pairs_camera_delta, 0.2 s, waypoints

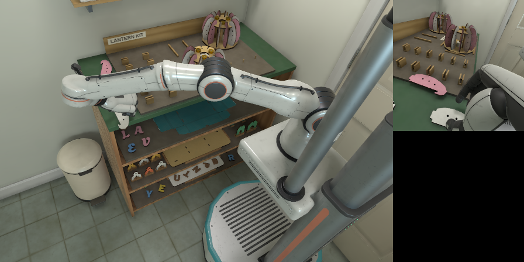R -303 -99 1104, -23 31 92, 90 -29 32, 24, tips 21 34 176, 22 98 178, 9 61 105, -14 57 94, -31 56 84. Base. Camera 1699, 7 -65 -75

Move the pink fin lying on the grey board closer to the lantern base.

position x=+1 y=-25 z=+13 rotation rx=-0.1 ry=+0.3 rz=+0.3 grip=-6 thumb thumb_x=+0 thumb_y=+6 thumb_z=-1 index index_x=+0 index_y=-6 index_z=-1 middle middle_x=+0 middle_y=+0 middle_z=-2 ring ring_x=+0 ring_y=+0 ring_z=-2 little little_x=+1 little_y=+0 little_z=-2
